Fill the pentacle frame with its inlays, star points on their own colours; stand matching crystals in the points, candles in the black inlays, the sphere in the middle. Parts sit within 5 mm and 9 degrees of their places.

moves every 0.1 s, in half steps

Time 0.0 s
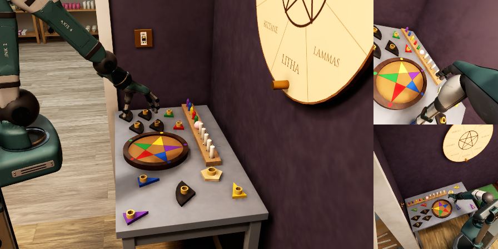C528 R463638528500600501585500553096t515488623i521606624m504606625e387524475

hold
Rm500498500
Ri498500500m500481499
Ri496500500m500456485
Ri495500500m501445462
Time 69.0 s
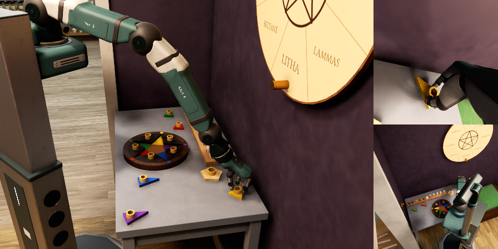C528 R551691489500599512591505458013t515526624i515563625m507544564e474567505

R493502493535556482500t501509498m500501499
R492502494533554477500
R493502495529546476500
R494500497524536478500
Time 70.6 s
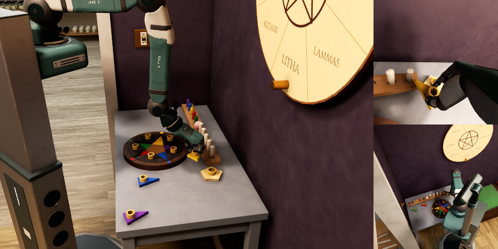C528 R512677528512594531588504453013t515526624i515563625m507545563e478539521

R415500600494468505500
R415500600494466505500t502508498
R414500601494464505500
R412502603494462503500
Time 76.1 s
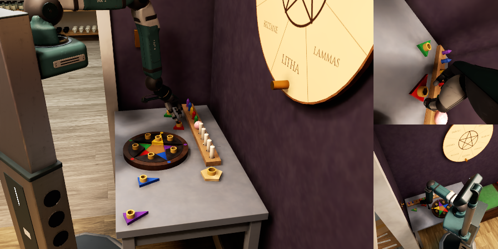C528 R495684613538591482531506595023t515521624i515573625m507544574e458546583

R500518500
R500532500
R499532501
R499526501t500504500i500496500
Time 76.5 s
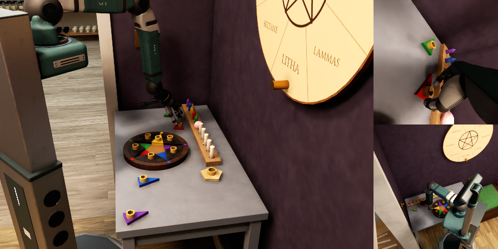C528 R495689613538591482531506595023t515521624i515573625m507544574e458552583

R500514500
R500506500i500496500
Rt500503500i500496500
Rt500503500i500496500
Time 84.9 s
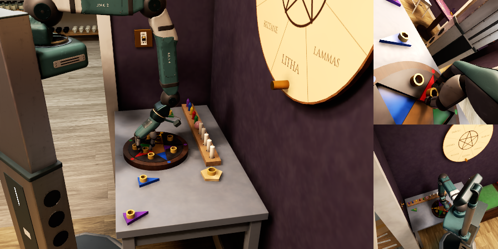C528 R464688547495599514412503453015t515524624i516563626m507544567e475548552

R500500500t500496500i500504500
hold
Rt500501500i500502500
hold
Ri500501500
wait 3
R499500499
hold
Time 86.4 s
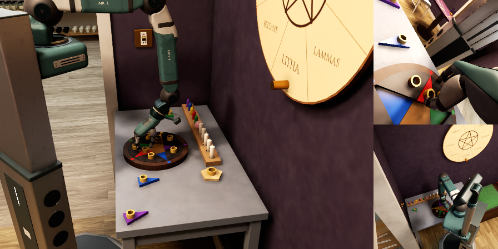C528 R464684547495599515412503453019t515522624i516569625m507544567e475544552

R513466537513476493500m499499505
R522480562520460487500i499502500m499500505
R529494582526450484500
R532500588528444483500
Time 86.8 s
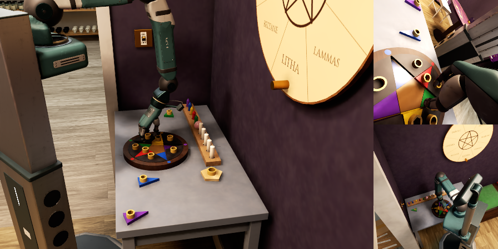C528 R468679560498596527429518432023t515521624i515574625m506543573e471537561

R533502583529444481500m500500501
R531502578531444480500
R529502576529444479500
R528502575526444478500
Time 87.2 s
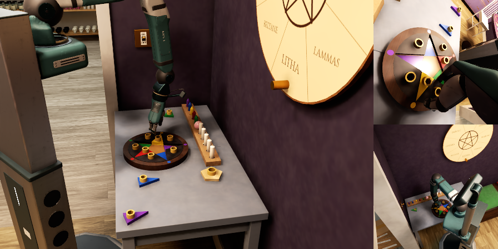C528 R474680579495589546466542416023t515520624i515574625m506543574e465534570

R527502573525442477500
R526502569524442475500
R524500567522444474500
R521500567521444473500
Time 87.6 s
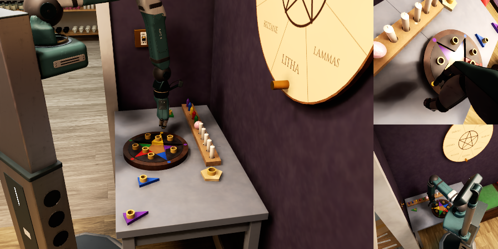C528 R479680596487581558512559420023t515520624i515574625m506543574e462535576

R519502567520444471500
R514502566518444470500
R512500566514444468500
R510500567513444467500
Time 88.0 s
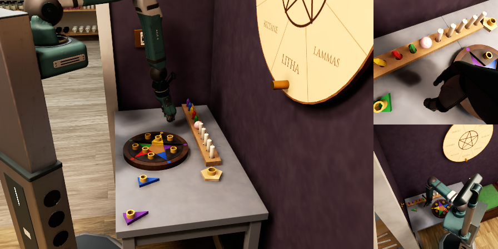C528 R482680610479577560556560443023t515520624i515574625m506543574e459537581

R509500565513446464500
R506500565511448462500
R503500565509448462500
R500500568507448461500
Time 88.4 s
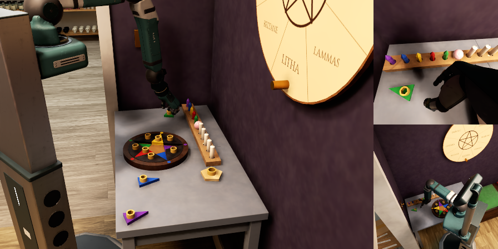C528 R484679625476579556587543477023t515520624i515574625m506543574e455541586

R499500572507450458500
R498502575507452458500
R497506573504456461500
R495518554504468469500
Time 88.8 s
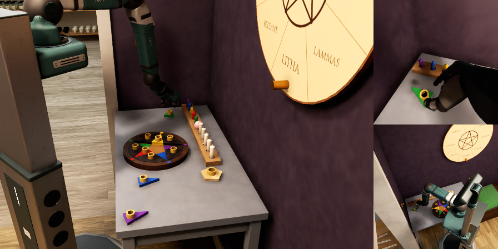C528 R483680640481584551598515512023t515520624i515574625m506543574e450548591

R495530530502480479500
R497524511
R500508503502498496500
hold
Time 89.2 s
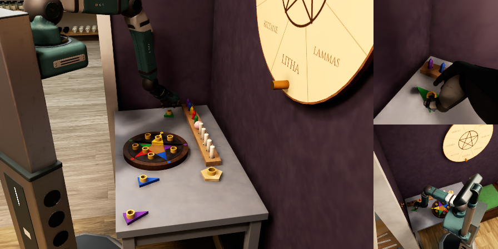C528 R483684644484585550597505522023t515520624i515574625m506543574e449555592

hold
R501518499
R501534499501502501500
R501534499
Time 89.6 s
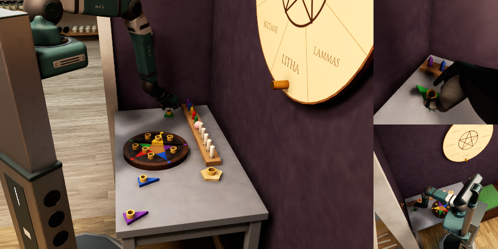C528 R483688644485585551598505521023t515520624i515574625m506543574e449559592

R500526497t500505500i500495500
R500516497
R501506499t500505500i500494500
Rt500504500i500494500
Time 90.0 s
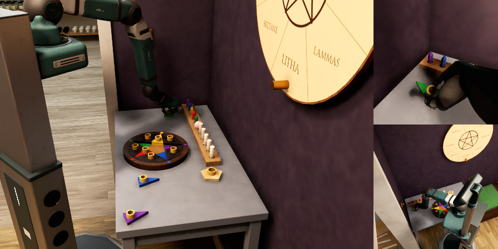C528 R483692644485585551598505521016t515525624i515569626m506543574e448563591

Rt500504500i500494500
R500500500t500504500i500494500
Rt500501499i500497499
Rt500505499i501494498m500500499
Rt500508498i501492497m500500497
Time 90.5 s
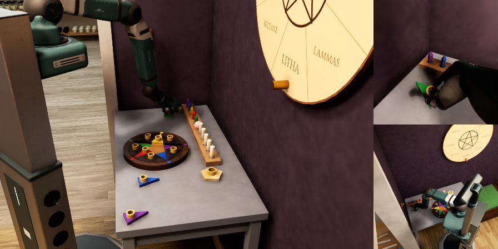C528 R483692644485585551598505521013t515527624i515565625m506543574e448563591

R500500500497498500500
R500498503485486495500m500500497
R501496507471472492500m500500497
R500496508464460487500m500500497
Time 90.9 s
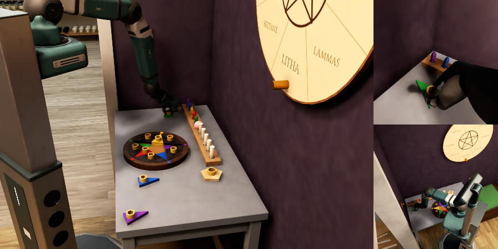C528 R483692644482590540595505531012t515527624i515565625m506544570e448561592

R500496508461450484500m500500497
R500496508463446480500
R497496508467444479500i501493499m500500497
R495498507471442475500
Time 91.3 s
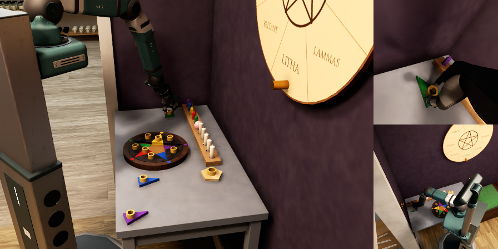C528 R483691645487599507577505563012t515527624i515565625m506544567e447558593

R494498505474440472500t501508498m500500497
R493500504479442471500
R493500504480444469500
R491502502484450471500i501492498m500501499
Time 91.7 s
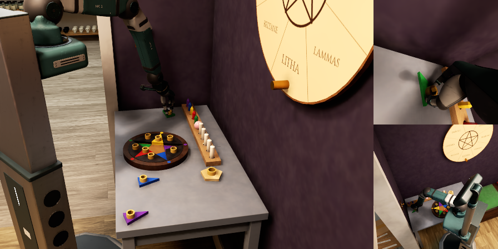C528 R483691645511599489544505590012t516528624i515565626m506544564e445557595

R493502501490460474500
R496500501495478486500
hold
R500500500
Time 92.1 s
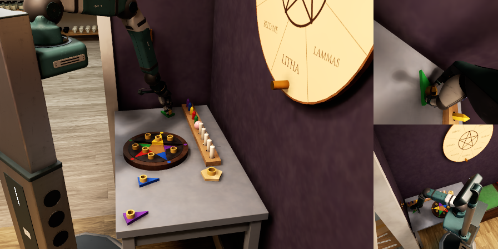C528 R482691645525596488527505596012t516528624i515565626m506545563e444557595

R501500499500500500500
hold
Rt500505499i501494499
Rt500502500i500498500
R499498499t500499500i500501500
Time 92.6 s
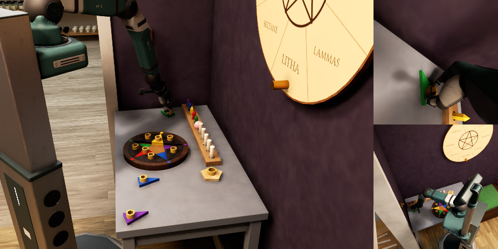C528 R482691645525596488527505596013t516527624i515566626m506545563e444557595

Rt500497500i500503500
Rt500495500i500505500
Rt500492500i500508500m500501503
Rt499496500i500505500m500500506
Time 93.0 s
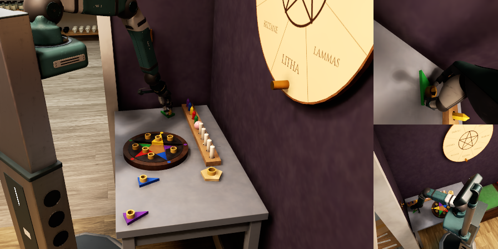C528 R482691645525596488527505596023t516521624i515572626m506545565e444557595

hold
Rm500500506
R500498500m500499505
R501486501503504503500
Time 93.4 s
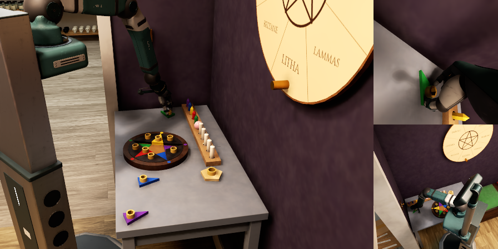C528 R482691645525596488527505596023t515520624i515574626m506544572e444557595

R503476500504512507500m500499503
R504476499512528516500
R506482497517544525500
R509486498520552528500
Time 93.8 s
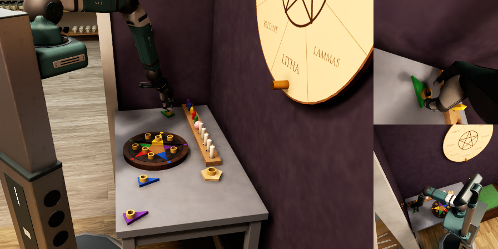C528 R483686645509599493550502587023t515520624i515574626m506543574e445552595

R507488496521552529500
R506490495521552529500
R506490495520552528500
R504494496518542522500
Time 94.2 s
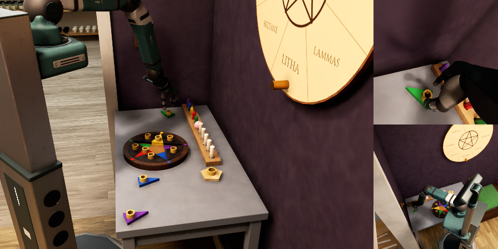C528 R483684645488599510578504562023t515520624i515574626m506543574e447550593

R503498497513530518500
R501502499508516509500
R500502500503506503500
R500500500
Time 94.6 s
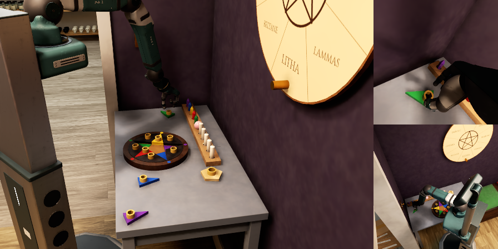C528 R483684645483597516584506553023t515520624i515574626m506543574e448551593

hold
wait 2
R499516499
R497532497
R497534497
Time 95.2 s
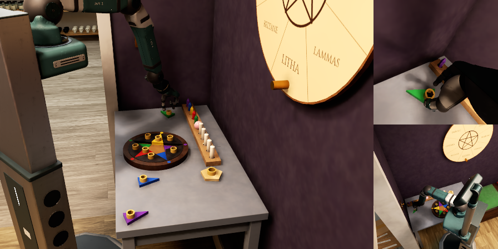C528 R483687645483597516584506553023t515520624i515574626m506543574e448554593

R499526499t500505500i500493499
R500516500
R500508500t500505500i500493500
Rt500504500i500495500
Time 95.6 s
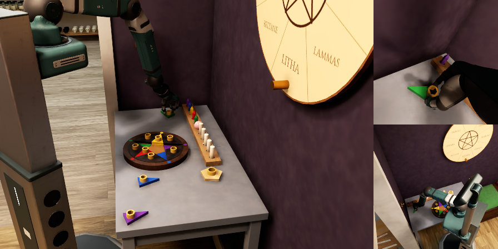C528 R482691645483597516584506553016t515525624i515568625m506543574e448558593

Rt500504500i500495500
Rt500504500i500499500
Rt501502499i501496499
Rt500506498i501492498m500500497
Rt500506498i501490497
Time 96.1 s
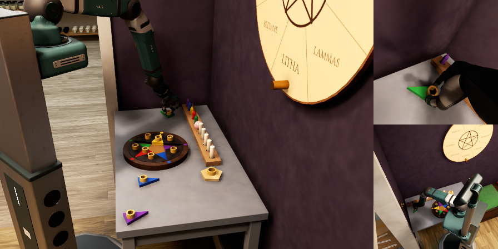C528 R482691645484597516584505553012t515527624i515565625m506543573e448558593

R500500500499496499500t500507499i501491498m500500497
R499500501492484494500i501492498m500500497
R498498504483472488500i501494499m500500497
R497498506479460484500t500504499i500496499m500500497
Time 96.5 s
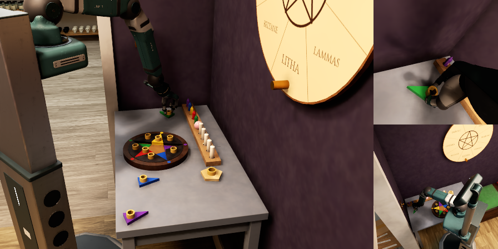C528 R482691645488599506576505565012t515527624i515565625m507543569e447557593

R494500505478452479500i500497499m500500497
R494500505480448475500m500501498
R494500505481448474500m500501500
R493500504484448471500
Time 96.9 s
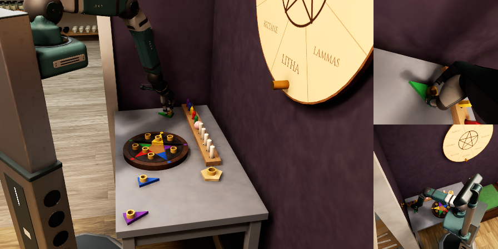C528 R482691645509599490547505588013t515527624i515565625m507544567e445557594

R493500501486450470500
R492502500489450467500
R492502500492452464500
R493502498494460467500
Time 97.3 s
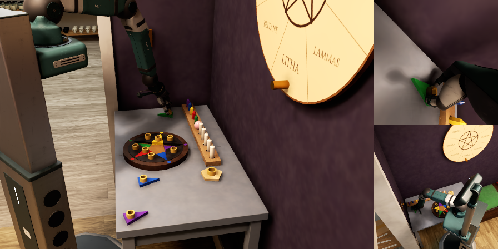C528 R482691645537592490513505599013t515527624i515565625m507544567e443557596

R494500497495470474500i501495499
R496484498498484486500
R497462494
R494440473501504501500
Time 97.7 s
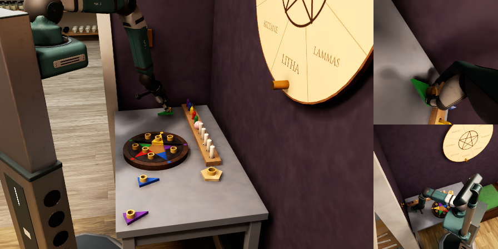C528 R481687644547588493504506600013t515527624i515565625m507544567e443554597

R490430444501510504500
R482448413501514507500t500505499i501494499
R478472390500518508500m500500499
R477490377500522508500t500506499i501493499m500500498
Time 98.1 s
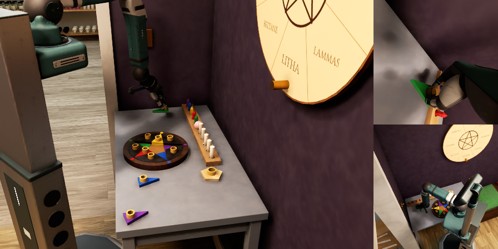C528 R476676624541590489515505599013t515527624i516565625m507544567e446539594

R478498376502524509500t500507498i501492498m500500497
R477500375502526509500t500508498
R477500375501528510500i501492498m500501498
R477500375500528508500t501509498
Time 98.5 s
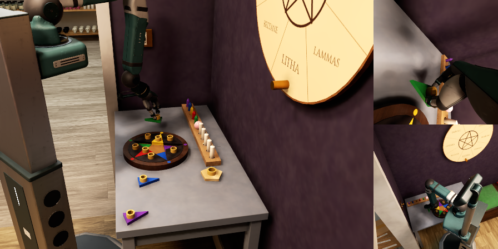C528 R470676597533593484534505594013t515527624i516564625m507545564e454537586

R478500376501530507500
R478500376503534506500
R477502377503534506500
R482510395500530506500
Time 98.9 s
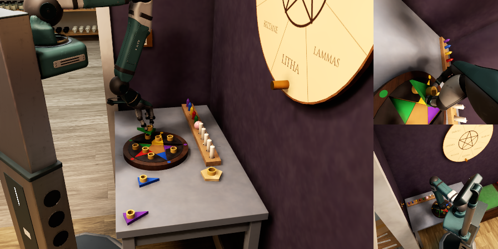C528 R464676572524595479555505583013t515527624i516564626m507545564e463540575

R486520417500524503500
R493530452500516503500
R498534480
R500522494
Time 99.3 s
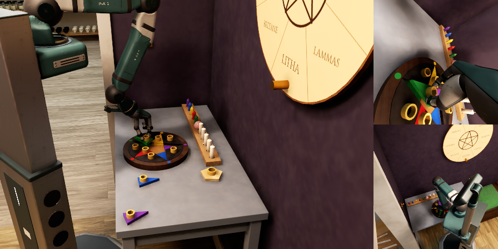C528 R463683563520595477563506578013t515527624i516564626m507545564e468548567

hold
hold
hold
R499504501503498492500
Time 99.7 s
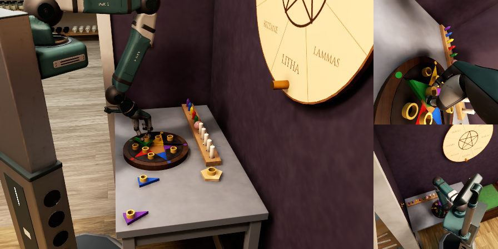C528 R463683563521595477563505578013t515527624i516564626m507545564e469549567

R499510501505496485500
R499516501
R499518501
R500516500
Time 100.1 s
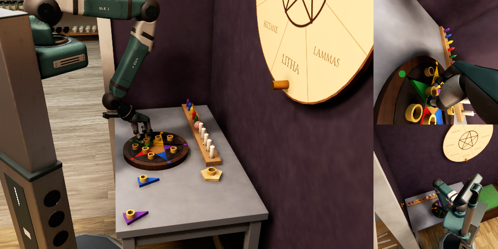C528 R463686563526594479561500579013t515527624i516564626m507545564e468556568

R501514501
R494510503
R490504504501500501500
R487500507503500503500
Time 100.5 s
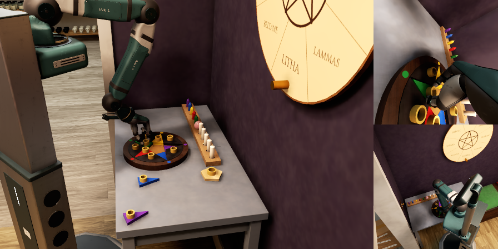C528 R462688564526595480561500579013t515527624i516564626m507545564e468558568

R487500507
R490502504
hold
Rt503508499m500500499
hold
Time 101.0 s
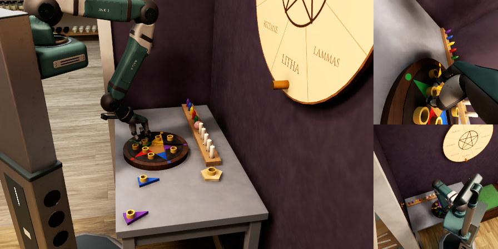C528 R460688565525595481561499579013t515527624i516564626m507545563e467558569

Rt502506499i500494498
R500500500t500502499i500498499
Rt499499500i500501500m500500501
R500498500500500500500t500497500i501503500
Rt500495500i501504500
R500500500
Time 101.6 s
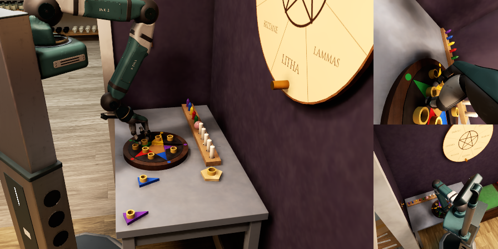C528 R460688565525595481561500579019t515524624i516568625m507545564e467558570

Rt500499500i500503500m500499503
Ri499502500m500498507
Rm500498508
R500496500t500497500i499503500m499500506
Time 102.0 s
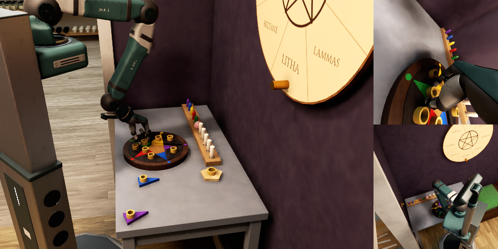C528 R460688565525595481561500579019t515523624i515571625m507543571e467558570

R500480500501504501500m499500504
R502464493506510503500i500502500
R504460472513526505500
R508466452518542505500
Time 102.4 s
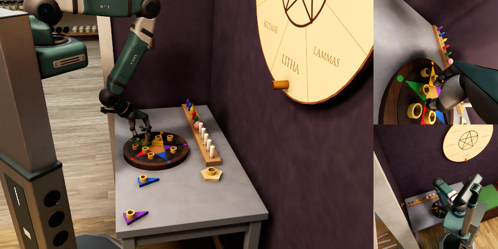C528 R460682562521596483569497573023t515520624i515573625m506543574e469553567

R510480440524552505500
R510494434527558505500
R508500435527558505500
R508500435527558502500
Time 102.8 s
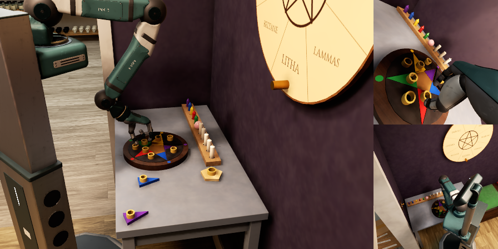C528 R462679548512599497594490532023t515520624i515573625m506543574e475554551

R507500437525556501500
R505500438527556500500
R505500441528556498500
R504502439528556498500
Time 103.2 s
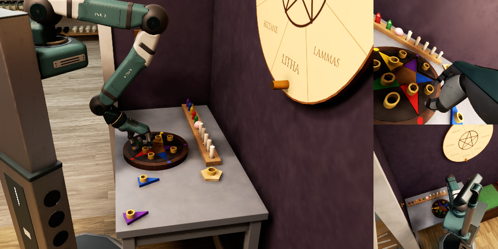C528 R463679536514598514598488488023t515520624i515573625m506543574e478559534

R504502439528556495500
R503502438530556494500
R503502438529556493500
R503502438527556491500
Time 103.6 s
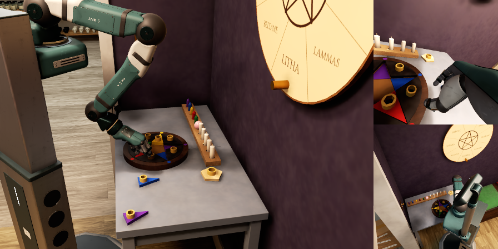C528 R465679524527593527584491446023t515520624i515573625m506543574e477562516

R500502435529556490500
R500504432527556488500
R501506431526554487500
R501510431525550488500
